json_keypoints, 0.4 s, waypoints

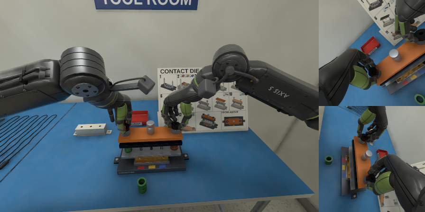R 438 -77 163, 0 0 -100, 55 84 -1, 20, tips 15 31 124, 22 64 125, 4 67 125, -12 60 122, -28 61 109. L 441 79 162, -1 0 -100, -99 11 1, 21, tips 15 -30 124, 22 -66 126, 4 -66 125, -12 -61 122, -27 -63 109. Base. Camera 111 -6 425, 86 -6 -51, -6 -100 0
{"right": {"points": [438.2, -76.6, 283.3, 426.8, -93.7, 163.4, 448.6, -60.5, 163.2], "thumb": [15.1, 30.8, 123.9], "index": [21.6, 63.6, 125.5], "middle": [4.0, 67.2, 125.5], "ring": [-12.2, 59.7, 121.7], "little": [-27.7, 60.9, 109.4]}, "left": {"points": [442.3, 79.4, 282.2, 420.7, 81.7, 162.3, 461.7, 77.1, 162.0], "thumb": [14.6, -29.8, 123.8], "index": [21.6, -66.5, 125.6], "middle": [3.9, -65.6, 125.0], "ring": [-12.0, -61.2, 121.5], "little": [-27.5, -62.7, 109.5]}, "base": [0.0, 0.0, 0.000]}

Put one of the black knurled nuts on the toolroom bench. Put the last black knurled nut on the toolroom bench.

{"right": {"points": [442.4, -94.1, 296.9, 434.3, -104.7, 177.0, 448.7, -84.5, 176.8], "thumb": [16.7, 48.5, 118.5], "index": [20.7, 52.7, 122.2], "middle": [4.6, 60.3, 123.1], "ring": [-12.2, 59.6, 121.7]}, "left": {"points": [445.4, 95.0, 295.7, 430.7, 97.1, 175.9, 457.1, 93.3, 175.6], "thumb": [16.8, -47.8, 117.9], "index": [20.6, -54.5, 121.6], "middle": [4.4, -59.8, 123.0], "ring": [-12.1, -61.2, 121.5], "little": [-27.4, -63.5, 109.5]}, "base": [-0.1, 0.0, 0.000]}
